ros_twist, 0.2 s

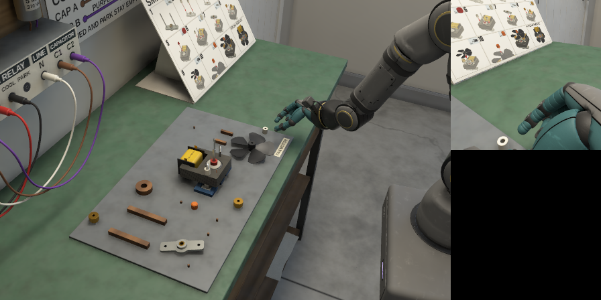R 444 -220 907, 73 14 -67, 18 -98 -1, 11, tips 12 23 104, 13 56 105, 6 36 62. Base. Camera 339 749 1608, 18 -75 -63, -96 -26 3

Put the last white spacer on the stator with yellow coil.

twist: {linear: {x: 0.000, y: 0.000, z: 0.000}, angular: {x: 0.00, y: 0.00, z: 0.00}}
gripper: {position: 0.012}
thumb: {thumb_x: 0.000, thumb_y: 0.000, thumb_z: 0.000}
index: {index_x: 0.000, index_y: 0.000, index_z: 0.000}
middle: {middle_x: 0.000, middle_y: 0.000, middle_z: 0.000}
cmd_vel: {linear: {x: 0.000, y: 0.000}, angular: {z: 0.00}}
